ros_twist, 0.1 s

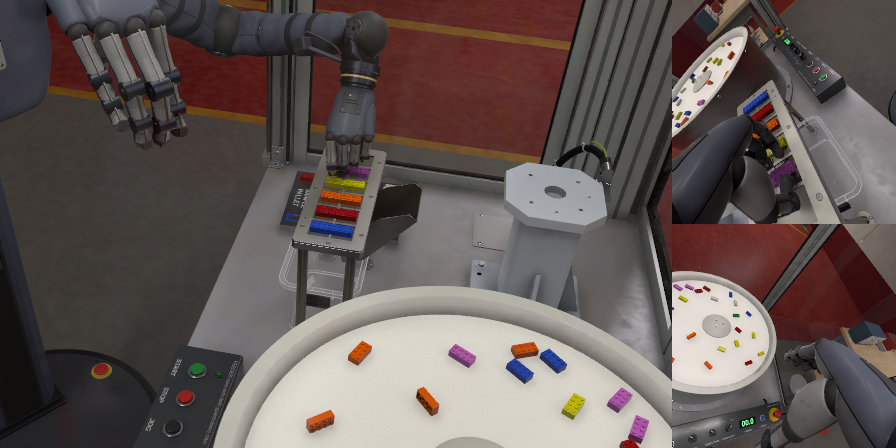R 610 -10 1381, 0 0 -100, 100 0 0, 96, tips 15 -12 123, 21 106 124, 4 106 125, -13 107 122, -28 104 102. L 381 469 979, -2 0 -100, -60 80 1, 11, tips 17 -29 107, 17 -66 108, 7 -44 73, -10 -40 65, -22 -40 58. Base. Camera 1146 -297 1721, -55 56 -62, 68 73 6

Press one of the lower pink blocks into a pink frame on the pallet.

right_twist: {linear: {x: 0.000, y: 0.000, z: 0.000}, angular: {x: 0.00, y: 0.00, z: 0.00}}
right_gripper: {position: 0.096}
right_thumb: {thumb_x: 0.000, thumb_y: 0.000, thumb_z: 0.000}
right_index: {index_x: 0.000, index_y: 0.000, index_z: 0.000}
right_middle: {middle_x: 0.000, middle_y: 0.000, middle_z: 0.000}
right_ring: {ring_x: 0.000, ring_y: 0.000, ring_z: 0.000}
right_little: {little_x: 0.000, little_y: 0.000, little_z: 0.000}
left_twist: {linear: {x: -0.002, y: -0.003, z: -0.028}, angular: {x: -0.18, y: -0.17, z: 0.00}}
left_gripper: {position: 0.011}
left_thumb: {thumb_x: 0.000, thumb_y: 0.000, thumb_z: 0.000}
left_index: {index_x: 0.000, index_y: 0.000, index_z: 0.000}
left_middle: {middle_x: 0.000, middle_y: 0.000, middle_z: 0.000}
left_ring: {ring_x: 0.000, ring_y: 0.000, ring_z: 0.000}
left_little: {little_x: 0.000, little_y: 0.000, little_z: 0.000}
cmd_vel: {linear: {x: 0.000, y: 0.000}, angular: {z: 0.00}}
